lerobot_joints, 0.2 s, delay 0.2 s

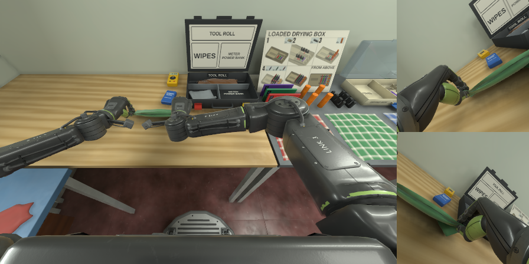R joints 80 4 -102 94 10 -86 101, 555 86 66, 52 1 -85, 85 3 52, 0, tips 16 31 123, 21 46 124, 4 46 125, -13 47 122, -28 49 109. L joints 57 71 -75 115 5 -42 81, 555 303 66, 51 -3 -86, -86 2 -51, 0, tips 16 -37 125, 22 -50 126, 7 -50 125, -13 -47 121, -27 -49 109. Torso joints 345. Base. Head 0 52. Camera 97 3 506, 61 0 -79, 0 -100 0
{"right_j1.pos": 79.7, "right_j2.pos": 4.2, "right_j3.pos": -101.7, "right_j4.pos": 93.7, "right_j5.pos": 9.8, "right_j6.pos": -85.8, "right_j7.pos": 100.8, "right_grip.pos": 0, "right_thumb_x.pos": 15.9, "right_thumb_y.pos": 31.1, "right_thumb_z.pos": 123.2, "right_index_x.pos": 20.9, "right_index_y.pos": 45.6, "right_index_z.pos": 124.0, "right_middle_x.pos": 4.1, "right_middle_y.pos": 45.8, "right_middle_z.pos": 125.1, "right_ring_x.pos": -12.9, "right_ring_y.pos": 46.6, "right_ring_z.pos": 122.0, "right_little_x.pos": -28.0, "right_little_y.pos": 49.2, "right_little_z.pos": 109.4, "left_j1.pos": 56.7, "left_j2.pos": 70.6, "left_j3.pos": -74.9, "left_j4.pos": 114.9, "left_j5.pos": 4.8, "left_j6.pos": -42.0, "left_j7.pos": 81.4, "left_grip.pos": 0, "left_thumb_x.pos": 15.5, "left_thumb_y.pos": -36.6, "left_thumb_z.pos": 124.7, "left_index_x.pos": 21.6, "left_index_y.pos": -49.8, "left_index_z.pos": 125.5, "left_middle_x.pos": 7.0, "left_middle_y.pos": -50.0, "left_middle_z.pos": 124.7, "left_ring_x.pos": -12.7, "left_ring_y.pos": -47.0, "left_ring_z.pos": 121.5, "left_little_x.pos": -27.3, "left_little_y.pos": -48.7, "left_little_z.pos": 109.4, "t1.pos": 344.6, "forward.pos": 0.0, "left.pos": 0.0, "turn_left.pos": 0.0, "pan.pos": 0.1, "tilt.pos": 52.1}

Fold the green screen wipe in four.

{"right_j1.pos": 76.6, "right_j2.pos": 3.0, "right_j3.pos": -107.3, "right_j4.pos": 97.1, "right_j5.pos": 1.0, "right_j6.pos": -92.0, "right_j7.pos": 106.7, "right_grip.pos": 0, "right_thumb_x.pos": 20.6, "right_thumb_y.pos": 68.4, "right_thumb_z.pos": 105.0, "right_index_x.pos": 17.7, "right_index_y.pos": 25.7, "right_index_z.pos": 112.6, "right_middle_x.pos": 5.3, "right_middle_y.pos": 35.2, "right_middle_z.pos": 118.6, "right_ring_x.pos": -12.9, "right_ring_y.pos": 47.5, "right_ring_z.pos": 122.0, "right_little_x.pos": -27.9, "right_little_y.pos": 49.4, "right_little_z.pos": 109.4, "left_j1.pos": 45.9, "left_j2.pos": 73.0, "left_j3.pos": -72.8, "left_j4.pos": 118.5, "left_j5.pos": -15.5, "left_j6.pos": -42.9, "left_j7.pos": 96.1, "left_grip.pos": 0, "left_thumb_x.pos": 21.0, "left_thumb_y.pos": -79.1, "left_thumb_z.pos": 100.2, "left_index_x.pos": 18.1, "left_index_y.pos": -26.2, "left_index_z.pos": 113.3, "left_middle_x.pos": 5.1, "left_middle_y.pos": -40.0, "left_middle_z.pos": 118.6, "left_ring_x.pos": -12.6, "left_ring_y.pos": -47.8, "left_ring_z.pos": 121.5, "left_little_x.pos": -27.2, "left_little_y.pos": -49.2, "left_little_z.pos": 109.4, "t1.pos": 343.5, "forward.pos": 0.2, "left.pos": 0.0, "turn_left.pos": 0.0, "pan.pos": 0.1, "tilt.pos": 52.1}
